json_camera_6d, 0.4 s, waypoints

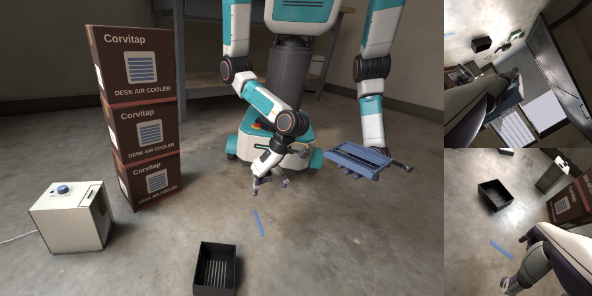R 150 130 671, 28 82 50, -95 31 4, 51, tips 15 0 122, 16 95 121, 6 36 87, -9 32 78, -18 32 70. L 400 -4 540, -27 -57 -78, 78 -61 17, 26, tips 56 -104 74, 27 -141 91, 5 -150 97, -18 -142 93, -40 -121 80. Camera 575, 5 -87 -49
{"right": {"position": [0.150, 0.130, 0.671], "rotation": [0.122, 0.485, -0.866, -0.952, 0.305, 0.036], "gripper": 0.051, "thumb": [0.015, 0.000, 0.122], "index": [0.016, 0.095, 0.121], "middle": [0.006, 0.036, 0.087], "ring": [-0.009, 0.032, 0.078], "little": [-0.018, 0.032, 0.070]}, "left": {"position": [0.400, -0.004, 0.540], "rotation": [0.570, 0.557, -0.604, 0.776, -0.606, 0.173], "gripper": 0.026, "thumb": [0.056, -0.104, 0.074], "index": [0.027, -0.141, 0.091], "middle": [0.005, -0.150, 0.097], "ring": [-0.018, -0.142, 0.093], "little": [-0.040, -0.121, 0.080]}}

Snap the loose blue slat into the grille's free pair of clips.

{"right": {"position": [0.167, 0.191, 0.703], "rotation": [0.123, 0.485, -0.866, -0.951, 0.306, 0.037], "gripper": 0.051, "thumb": [0.015, 0.000, 0.122], "index": [0.016, 0.095, 0.121], "middle": [0.006, 0.036, 0.087], "ring": [-0.009, 0.031, 0.077], "little": [-0.018, 0.032, 0.071]}, "left": {"position": [0.412, -0.002, 0.538], "rotation": [0.571, 0.558, -0.603, 0.777, -0.604, 0.176], "gripper": 0.026, "thumb": [0.056, -0.104, 0.074], "index": [0.027, -0.141, 0.092], "middle": [0.005, -0.149, 0.097], "ring": [-0.018, -0.141, 0.093], "little": [-0.040, -0.121, 0.080]}}
